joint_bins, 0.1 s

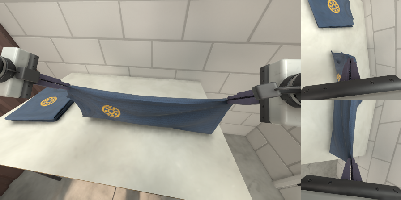R joints 118 68 -92 140 -106 84 -17, 450 -245 258, 69 -1 -73, 73 -1 69, 4. L joints 102 95 -77 128 81 -74 -57, 458 404 257, 68 -1 -73, 73 -1 68, 3. Torso joints 312. Base. Head 7 41. Camera 154 10 489, 75 9 -66, 12 -99 0

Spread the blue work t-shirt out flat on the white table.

127 129 128 130 128 128 129 2 128 129 128 129 129 127 128 2 128 128 128 128 128 128
